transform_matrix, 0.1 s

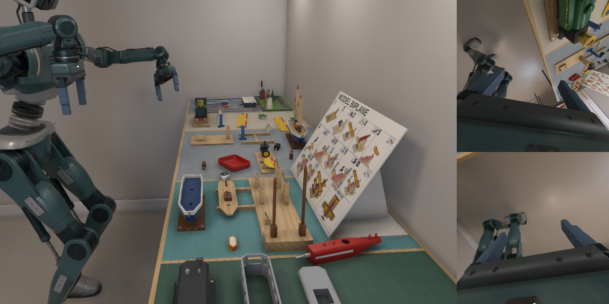R 284 -352 267, 0 0 -100, 0 -100 0, 110. L 436 379 153, 17 -55 -82, 76 -46 47, 110. Base. Camera 709 -1397 500, 0 94 -34, 100 -1 -2
right matrix: 1.000 0.000 0.000 0.284 0.000 -1.000 -0.001 -0.352 0.000 0.001 -1.000 0.267; gripper: 0.110
left matrix: 0.629 0.758 0.174 0.436 0.702 -0.458 -0.545 0.379 -0.334 0.465 -0.820 0.153; gripper: 0.110
base: 0.000 0.000 0.000

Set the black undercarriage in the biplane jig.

left matrix: 0.584 0.797 0.152 0.464 0.679 -0.377 -0.629 0.334 -0.444 0.471 -0.762 0.141
